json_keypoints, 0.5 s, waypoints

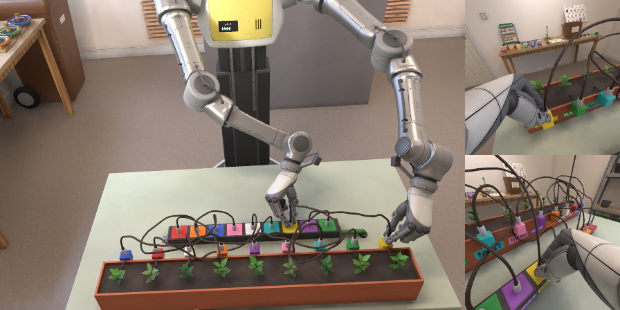R 699 111 54, 46 24 -85, 50 -87 3, 0, tips 17 40 135, 18 61 137, 7 48 68, -11 47 60. L 826 358 120, 2 -46 -89, -100 -1 -2, 0, tips 16 -37 135, 17 -59 137, 7 -48 68, -11 -46 60. Base. Camera 1483 -14 995, -76 -3 -65, 1 100 -6
{"right": {"points": [643.4, 82.7, 156.1, 693.9, 119.6, 53.2, 703.8, 102.3, 53.8], "thumb": [16.6, 39.6, 135.4], "index": [17.5, 61.3, 136.8], "middle": [7.1, 48.5, 67.8], "ring": [-10.8, 47.1, 60.1]}, "left": {"points": [823.8, 413.3, 226.0, 815.7, 357.7, 119.5, 835.8, 357.8, 119.8], "thumb": [16.3, -37.4, 135.5], "index": [17.3, -59.2, 136.6], "middle": [7.2, -48.3, 67.8], "ring": [-11.0, -46.3, 59.9]}, "base": [0.0, 0.0, 0.000]}

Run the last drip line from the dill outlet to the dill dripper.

{"right": {"points": [644.6, 83.3, 147.7, 694.0, 120.0, 44.2, 703.9, 102.7, 44.7], "thumb": [21.5, 77.2, 117.5], "index": [24.8, 24.0, 116.8], "middle": [7.0, 48.0, 68.1]}, "left": {"points": [824.0, 412.3, 217.5, 815.1, 356.9, 111.0, 835.1, 356.9, 111.2], "thumb": [21.2, -76.2, 117.6], "index": [25.3, -21.3, 116.6], "middle": [7.1, -47.5, 68.3], "ring": [-10.9, -46.2, 60.2]}, "base": [0.1, 0.1, 0.000]}
